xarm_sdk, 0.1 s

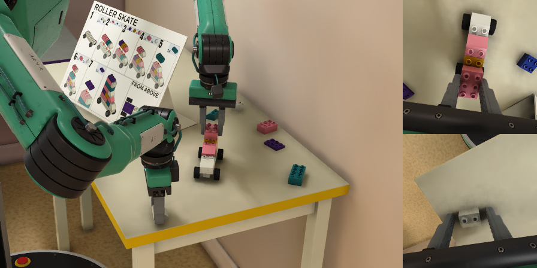R 403 -174 17, 1 2 -100, -26 96 1, 54. L 497 84 87, 0 1 -100, -100 2 0, 30. Base. Camera 585 -1294 799, -7 88 -47, 100 10 3
right.set_servo_cartesian([403.2, -174.4, 16.7, 179.2, 0.7, -164.8])
right.set_gripper_position(419)
left.set_servo_cartesian([497.0, 84.1, 87.2, 179.9, 0.7, -90.9])
left.set_gripper_position(235)
base.move(0.0, 0.0, 0.0)

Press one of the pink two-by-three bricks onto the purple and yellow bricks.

right.set_servo_cartesian([403.2, -174.4, 17.0, 179.3, 0.7, -164.8])
left.set_servo_cartesian([496.8, 84.8, 83.1, 179.8, 0.6, -90.9])
left.set_gripper_position(0)
base.move(-0.1, 0.0, 0.0)
